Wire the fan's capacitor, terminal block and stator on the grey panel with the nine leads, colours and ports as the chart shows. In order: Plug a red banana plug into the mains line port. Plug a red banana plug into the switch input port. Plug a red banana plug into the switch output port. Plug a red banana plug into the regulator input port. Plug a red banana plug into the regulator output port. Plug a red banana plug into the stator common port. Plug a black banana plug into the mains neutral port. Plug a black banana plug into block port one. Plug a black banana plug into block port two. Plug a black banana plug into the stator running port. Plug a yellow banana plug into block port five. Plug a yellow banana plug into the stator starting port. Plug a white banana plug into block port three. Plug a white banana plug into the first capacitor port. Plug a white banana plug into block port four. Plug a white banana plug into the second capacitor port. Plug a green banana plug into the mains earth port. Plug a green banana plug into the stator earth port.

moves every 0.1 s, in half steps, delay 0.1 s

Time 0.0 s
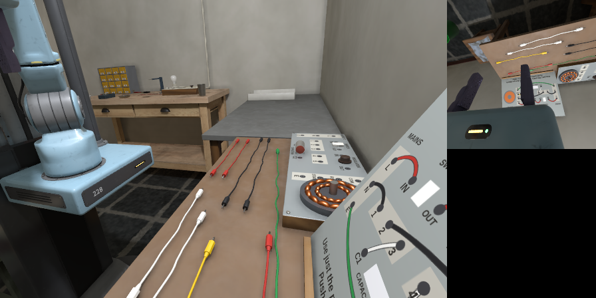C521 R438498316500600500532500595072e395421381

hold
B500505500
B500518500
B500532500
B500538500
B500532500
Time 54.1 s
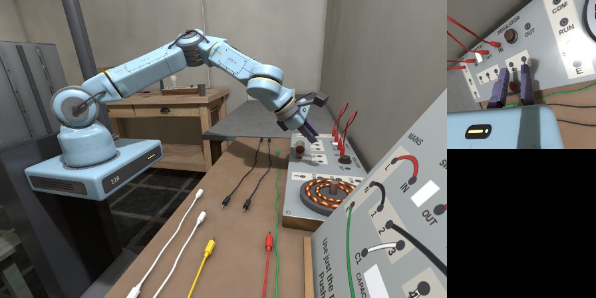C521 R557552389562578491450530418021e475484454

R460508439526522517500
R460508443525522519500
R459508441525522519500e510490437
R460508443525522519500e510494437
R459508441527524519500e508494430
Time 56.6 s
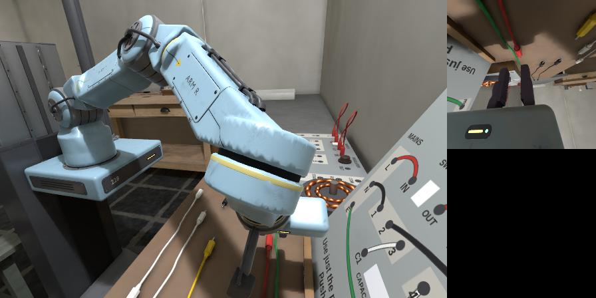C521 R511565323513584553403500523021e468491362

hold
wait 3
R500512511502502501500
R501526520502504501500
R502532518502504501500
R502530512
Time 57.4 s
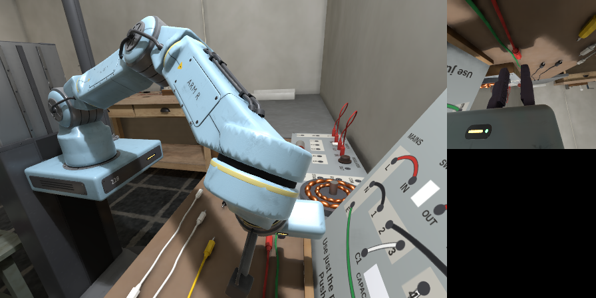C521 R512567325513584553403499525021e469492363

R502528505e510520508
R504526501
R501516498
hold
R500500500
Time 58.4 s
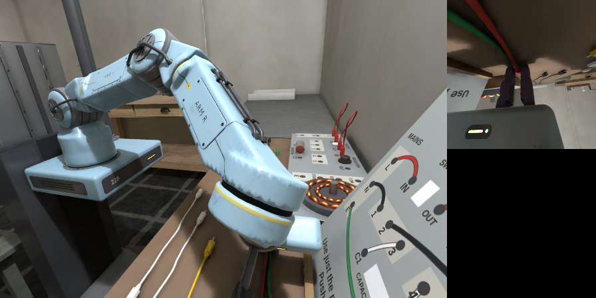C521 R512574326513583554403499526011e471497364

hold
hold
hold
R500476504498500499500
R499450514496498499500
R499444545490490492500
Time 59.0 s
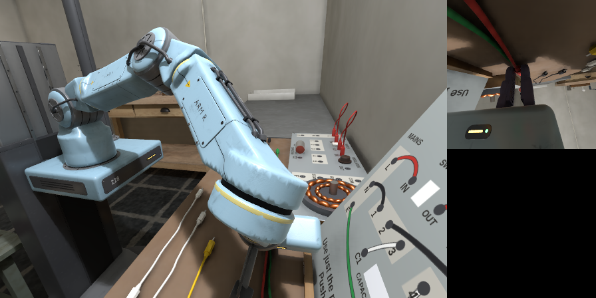C521 R512573327514583553403499526011e471495365

R499452577484482485500
R498456596479476483500
R497460600477474482500
R497462600477476482500e505438627
R497462600477476482500e495444625
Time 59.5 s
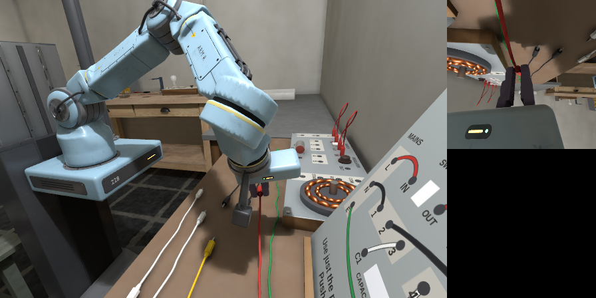C521 R511559347518589542402516508011e474474391

R499462599479476483500e483446618
R500462597479476483500e474448614
R499462601478476480500e466450613
R499462601478476480500e456454612
R499460601477476482500e448458609
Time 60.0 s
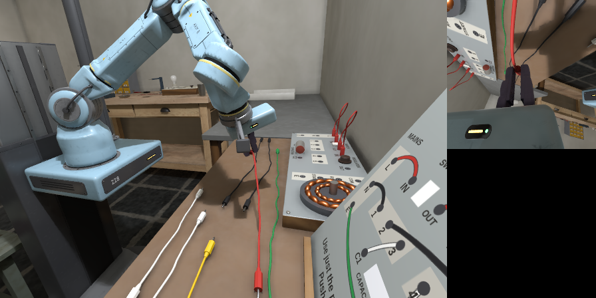C521 R511548374526592528407532481011e469459424

R499462599479476483500e442462602
R499460601479476483500e436464597
R500462597479478483500e430472590
R506466588478478480500e433480581
R509470579478476480500e439488573
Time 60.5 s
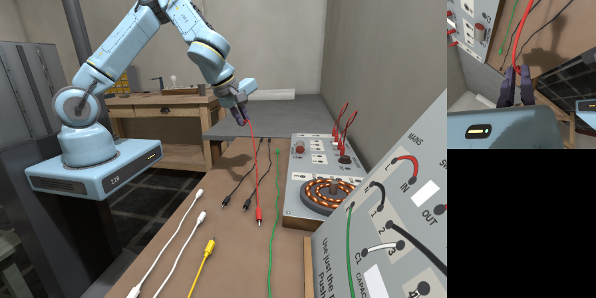C521 R510537402538591515422541453011e452449452

R517474565478476480500e452496561
R524480548478476480500e468506548
R533488530477476482500
R540496514477476482500
R550504494478476480500
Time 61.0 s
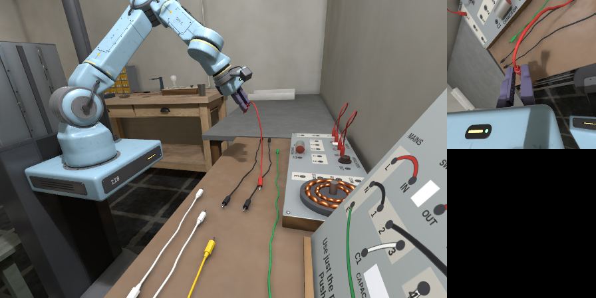C521 R516531417552585507443541429011e441449467

R556510477480476481500
R566518459478476480500e562548490
R573524445478476480500e574560482
R578528434478476480500e581564465
R576528429478476480500e579562454
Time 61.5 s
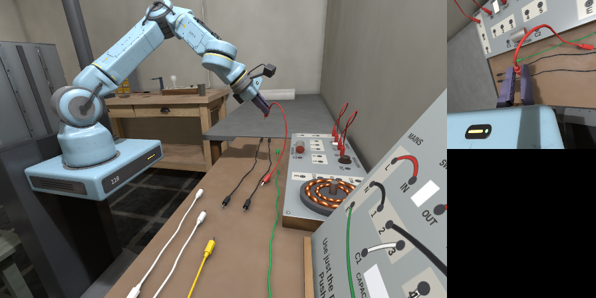C521 R532535410565576503468531410011e454460466

R577528430478476480500e575566448
R581530427478476479500e571570440
R578530428478476479500e567572434
R578530428478476480500
R579534430480478481500
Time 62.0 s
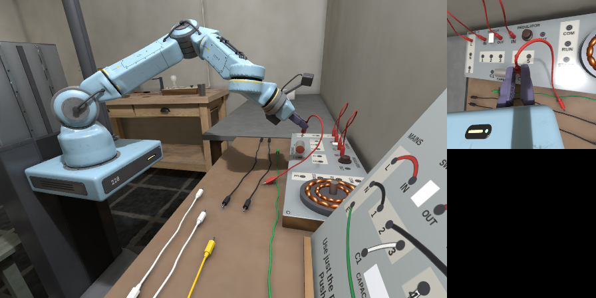C521 R554543391578563505495515401011e474479452

R578536439481480482500
R570544465487486489500
R559552487
R535544499
R513528501
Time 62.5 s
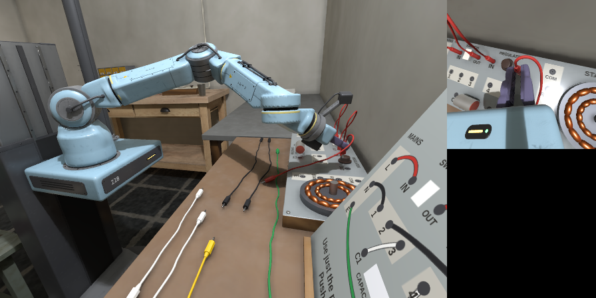C521 R574554379583554509510501401011e485498435

R504514501
R502508501500500500500
R500504500
hold
hold
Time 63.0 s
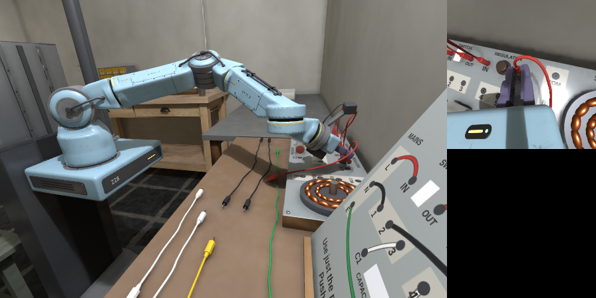C521 R576559379584554509510501401011e486501434

hold
hold
R504502500499500497500
R507506498497500497500
R504510500
R500510500
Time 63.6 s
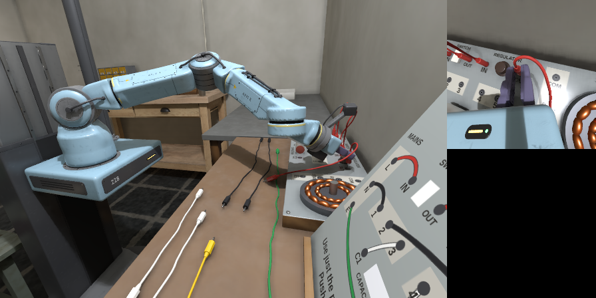C521 R577560379584553508510499401011e486502434

R500512500
R500514500
R500512500
R500508500500500500500e501510503
Re500510504
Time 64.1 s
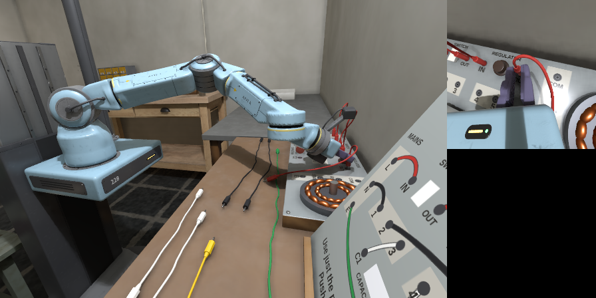C521 R577562379585552508510499401011e486504434

R500504500
hold
hold
R500510500
R500518500
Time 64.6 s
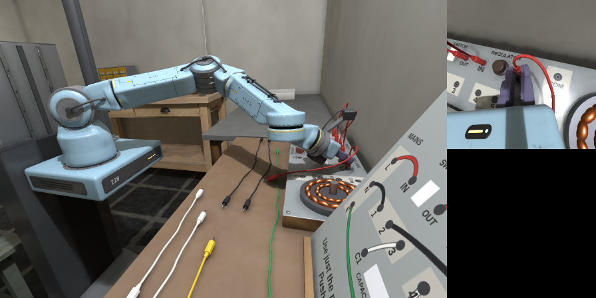C521 R577562379585552508510499401011e487505434

R501524498
R501528498
hold
R500518500
hold
hold
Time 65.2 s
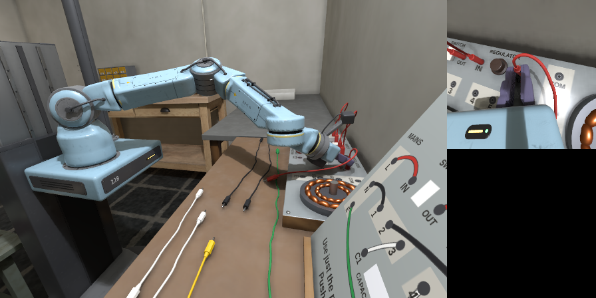C521 R577564379586551509510500401011e487507434

R500510500
R500504500
R500500500
R500498500
hold
hold
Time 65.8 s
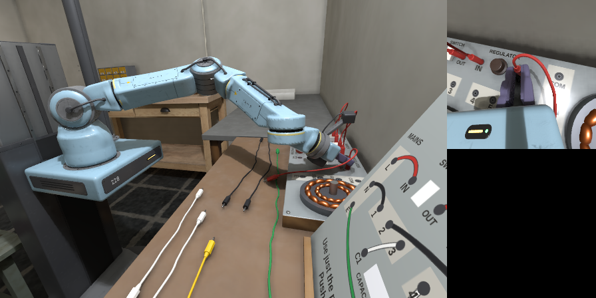C521 R577564379585553508510499401011e487506434

hold
R498498499500500500510
hold
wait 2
R498498499
R482486497499500502500
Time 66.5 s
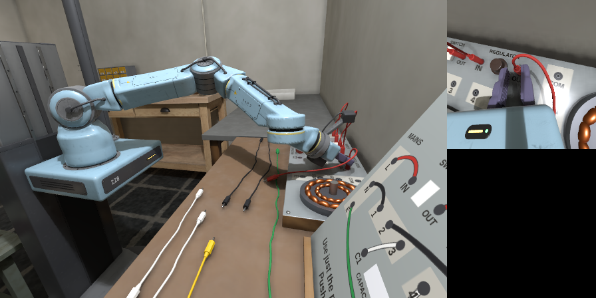C521 R576564379585553508510499401021e487506434

R466476493500502504500
R459470495503506514500
R460474497505510526500
R460472497506512533500
R461474495506512535500
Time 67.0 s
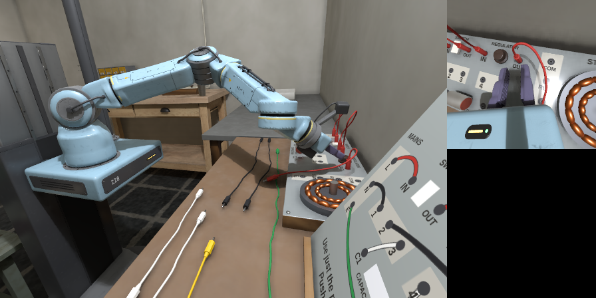C521 R568558378579561506506502400021e484497437

R458476496506514535500e489468511
R460482499506514535500e489474511
R459490501506514535500e491478507
R458496498506512535500e496486500
R457504500506512535500
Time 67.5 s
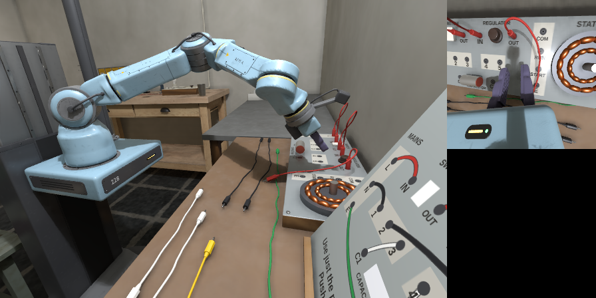C521 R557552377556583501492507401021e481488439

R458512498506514535500
R455518499506514535500
R452522500506512535500
R452524500506512535500
R452526500506514535500
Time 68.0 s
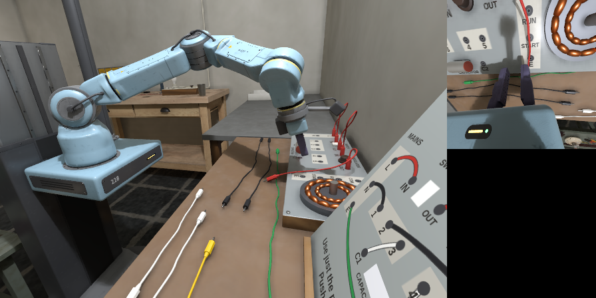C521 R544555377527596501478507403021e481487438

R454524501506514535500
R454524501506512533500
R457520500505512530500
R465516501505510526500
R478512502503506519500
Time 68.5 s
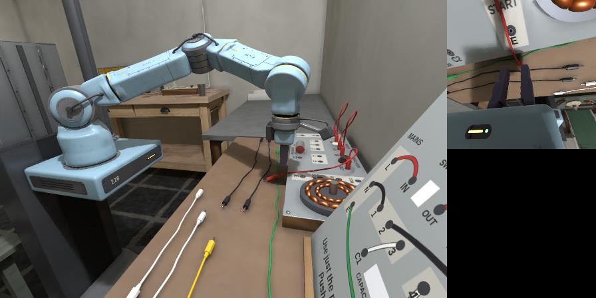C521 R532562376496600504464502407021e483490435

R487508499503504510500
R493504502500502504500
R496502500
hold
R500500500502500501500
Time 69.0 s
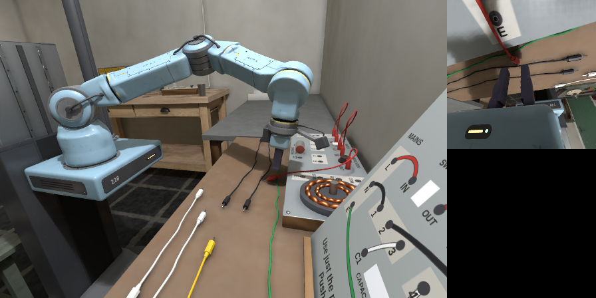C521 R528564377487599506461500408021e484491433

hold
hold
R500500500
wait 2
R499504504497496497500e500508515
R497510507497490492500e499510525
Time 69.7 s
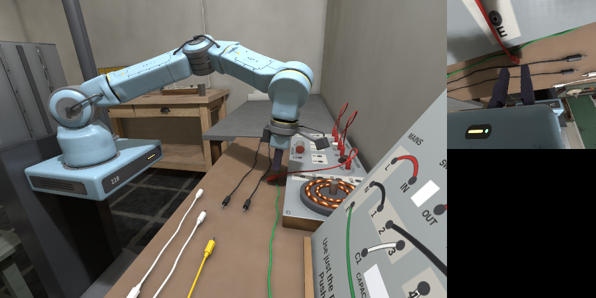C521 R528564377486599506461501408021e484491433

R496514509497486490500
R494518509496486490500
R495524507497490492500
R498526506498494495500
R500528504
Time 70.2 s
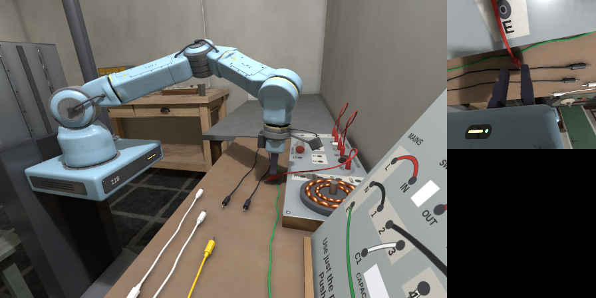C521 R527568379494600502471500404021e483493440

R500528504
R501516503
R500506500
hold
R500500500500500500479
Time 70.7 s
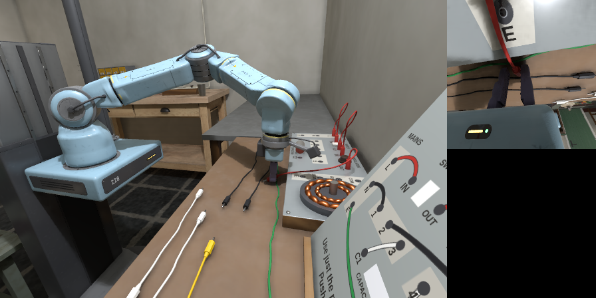C521 R527573379495600502472500404021e483496441

R500500500
hold
hold
hold
hold
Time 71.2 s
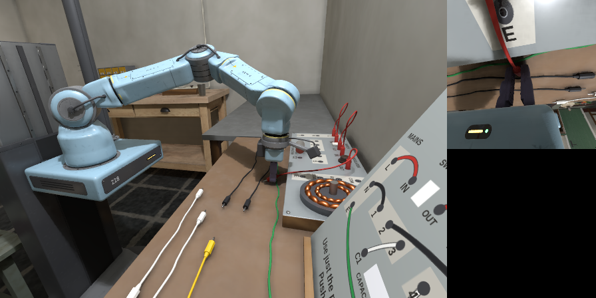C521 R527573379495600502472500404011e483496441

hold
hold
R503478499
R507456498498500495500
R520448493496500483500
R533454487491500473500e490478513
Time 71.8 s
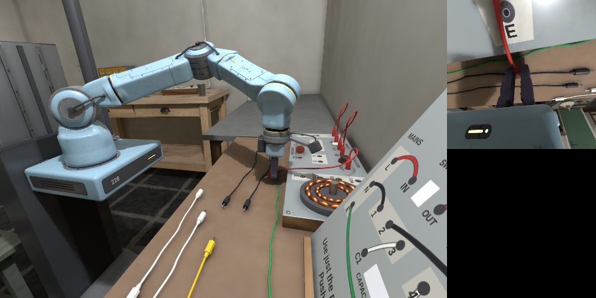C521 R528569379497600501472500404011e483493441

R541464484489500468500e493490517
R541470484489500468500e494494515
R543472485489502468500
R541472484490502466500
R543474483490500466500
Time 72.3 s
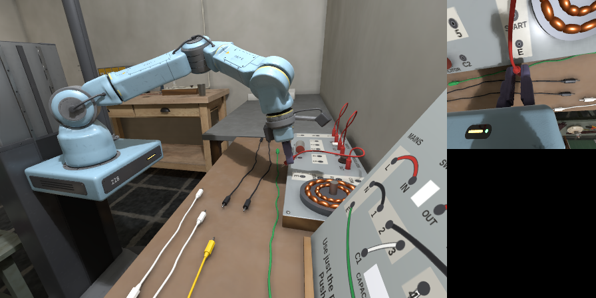C521 R538559375525597492471500404011e481490444

R543476483490500466500
R543480483490502466500
R545482484488502465500e503516508
R545486484489500468500e506524507
R545488484489500468500
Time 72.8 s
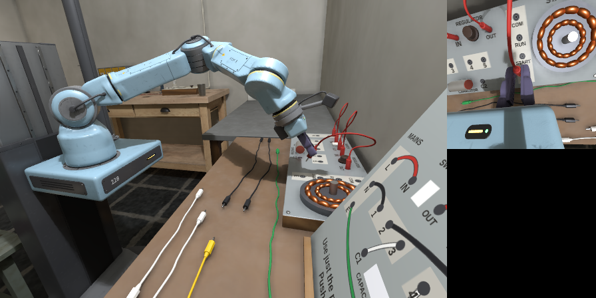C521 R551552371555582483470500405011e480490446

R549490481490502466500
R550494481490502466500
R556502479487500467500
R558512478488500470500
R556530479493500480500
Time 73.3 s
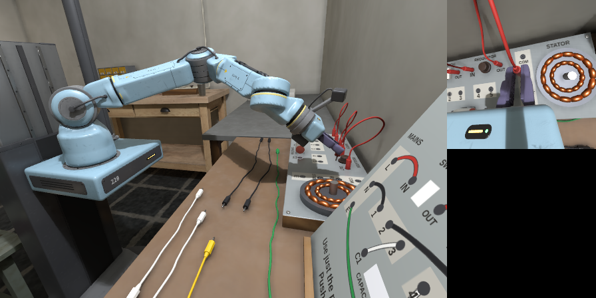C521 R564550366576560476470500405011e483500445

R545542485
R527538491501500498500
R510524497
R503512499
R500508500
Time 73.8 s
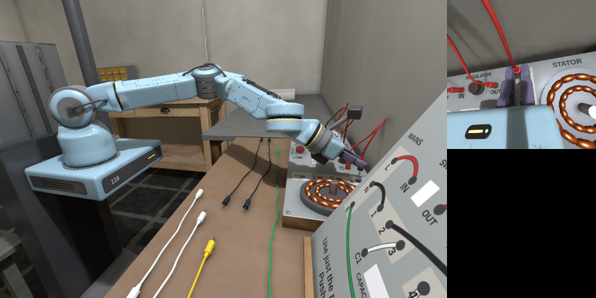C521 R574558362581552474469501405011e486511439

R500504500
hold
R500502500
hold
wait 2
R500508500498500499500
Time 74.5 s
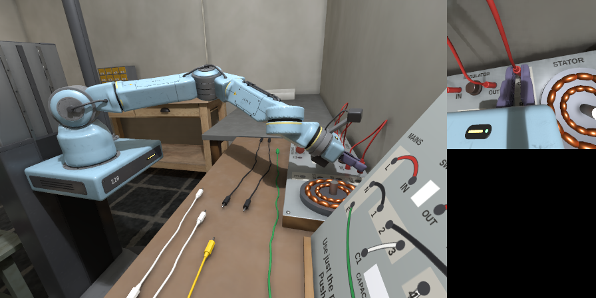C521 R574560362581552474469501405011e486512439

R499514502
R499516502
R500512500e502520501
R500514500e503518499
R499516502
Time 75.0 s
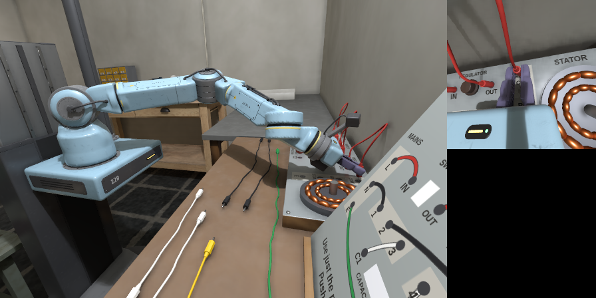C521 R574562362582551473469500405011e487515440

hold
R502510501
hold
hold
R502514501
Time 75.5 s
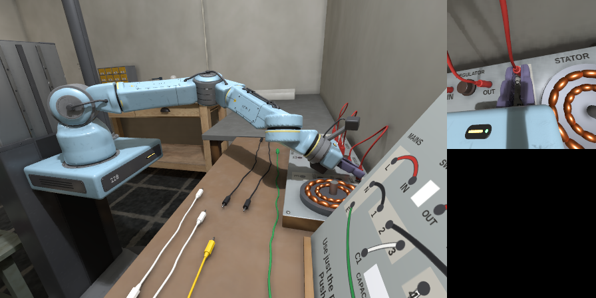C521 R574564362582551473469500405011e487516440

R502520501
R502526501
R502530501
R502524501
hold
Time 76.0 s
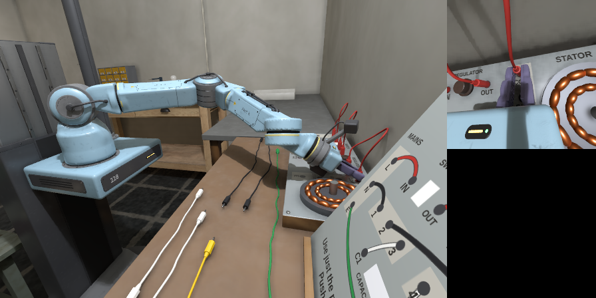C521 R574565362582550473469500405011e487518440

hold
R501514503
R501504503
R502500501
R500498500
R499496502
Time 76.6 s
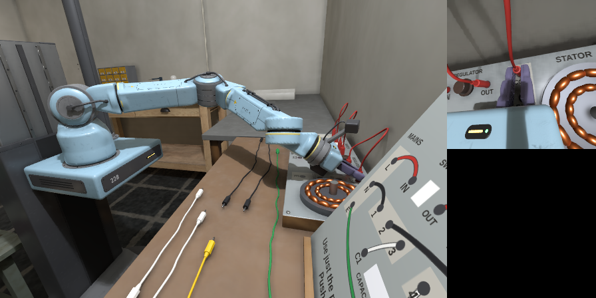C521 R574565362582551473469500405011e487517439

hold
hold
R499496502501500498510
hold
hold
R501500503
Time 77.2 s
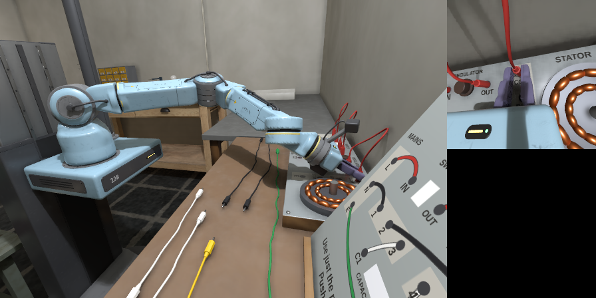C521 R574565362582551473469500405019e487517440

R492494503
R474482507502500501500
R459468512507504505500
R454462514516512509500
R452462518523516511500
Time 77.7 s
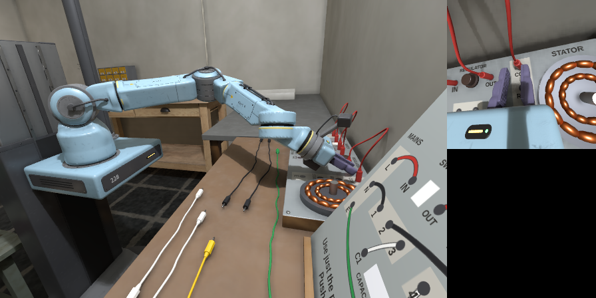C521 R569561364581553473468502405021e486511443

R453462520525518514500e481416516
R457468526526520515500e477420515
R463476533528522516500e476426512
R472484545528520516500e475436514
R479494554526520515500e476448516
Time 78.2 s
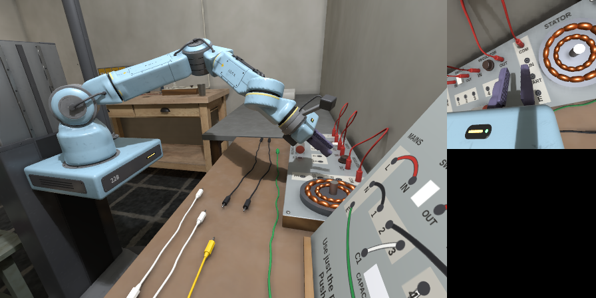C521 R557552370569568475451518415021e480489447

R482502562528520517500e477460521
R487506566528520516500
R489508567526520515500
R488510568526520515500
R487510570528520516500
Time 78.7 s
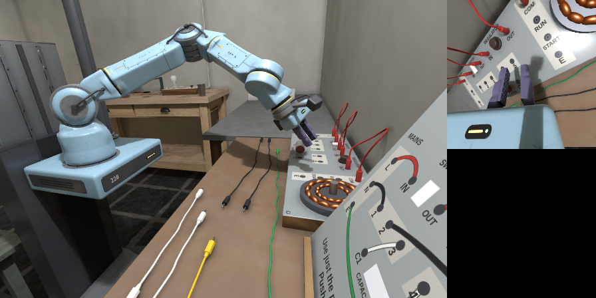C521 R552552387553583482433529432021e474479452

R487508570528520516500
R488508568526520515500
R488508568526522515500
R490508569527522513500
R489508571529520514500e493494508
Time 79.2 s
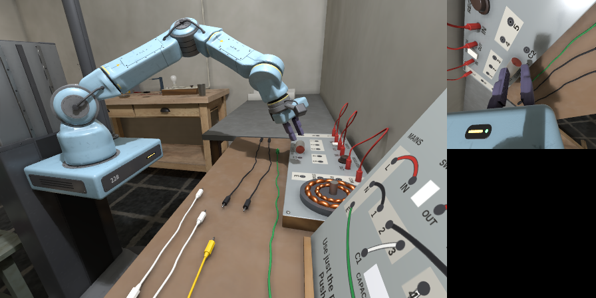C521 R548554406538592496417533455021e471475456

R488506568528518516500
R489506571526520515500
R490506569527520513500
R489508571528520516500
R489506567526520515500
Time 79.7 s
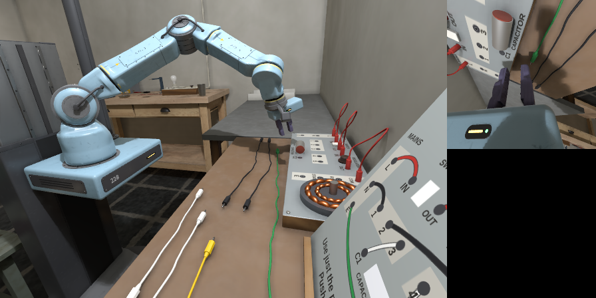C521 R545556426527595514406529481021e469473457

R490506569527518513500
R489506571529520514500
R490508569526520515500
R490512567526520515500
R490516567528520516500
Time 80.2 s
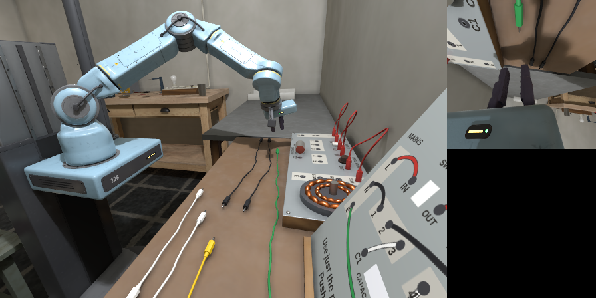C521 R542558445518592534402517505021e468470456

R492520559527518513500e506510500
R493520551522516511500
R493520538516512509500
R497514523510508506500
R498506510507504503500
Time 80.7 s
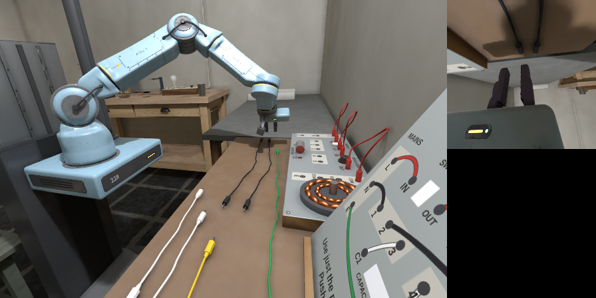C521 R539564460514585550403502523021e469473456

R500502506
hold
hold
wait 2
R500502500
hold
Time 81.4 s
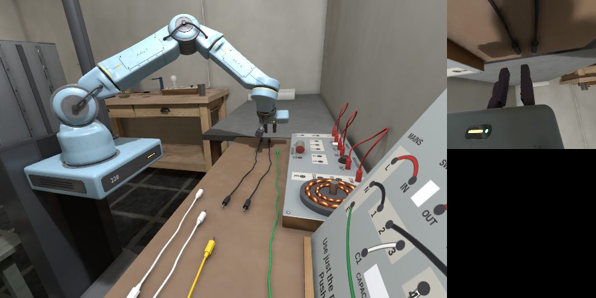C521 R539564461514584553403500525021e470473456

hold
hold
R498514506
R498530510499500502500
R500536511
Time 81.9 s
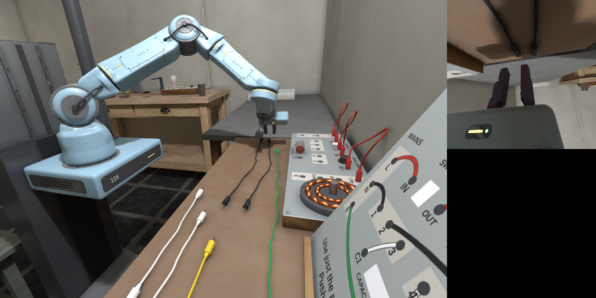C521 R539567462514584553403500525021e470474456

R500532506
R501530503500498500500
R503526499
R503516499
R500504500
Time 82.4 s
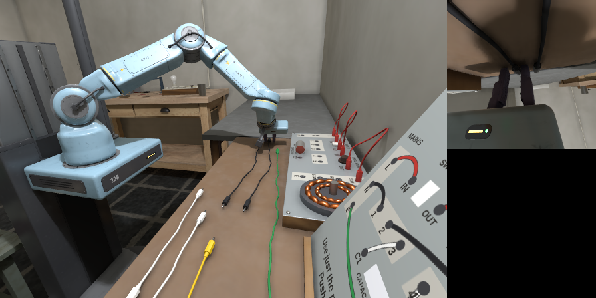C521 R539575463512584553403499524021e473480457

hold
R500500500500500500479
R500502500
hold
hold
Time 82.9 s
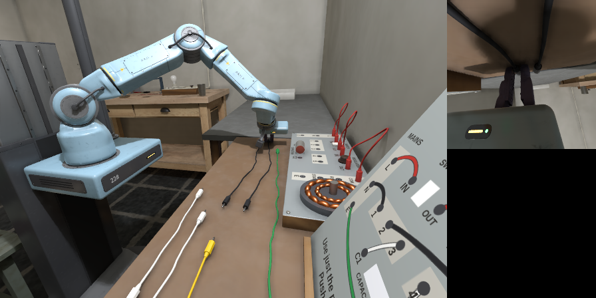C521 R539575463513584553403500524012e473480457

hold
hold
hold
hold
R503478503498500499500
R506456507495498496500
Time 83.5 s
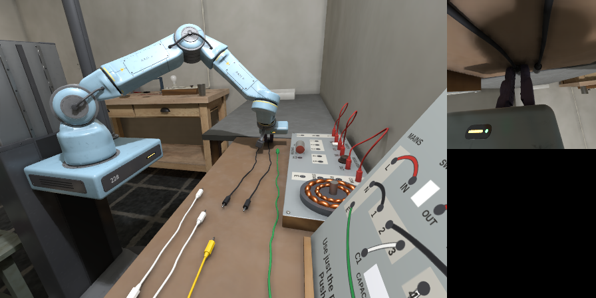C521 R539575463513584553403499524011e473480457

R512454513488492487500
R520470521480486479500
R523480529477484476500
R524484527477484476500e476508549
R525488525480484475500e477512547
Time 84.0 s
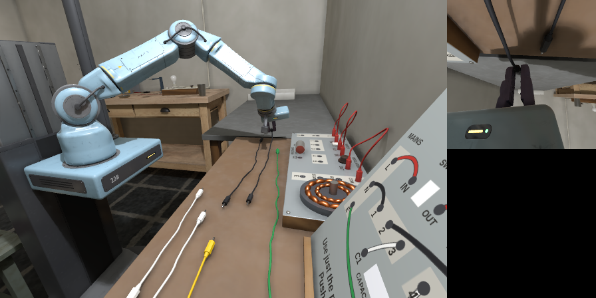C521 R544565468522588542402518512011e467476464

R526488527480482475500
R523486529479482477500
R523486529479482477500
R525486525480482475500
R525488523481480477500
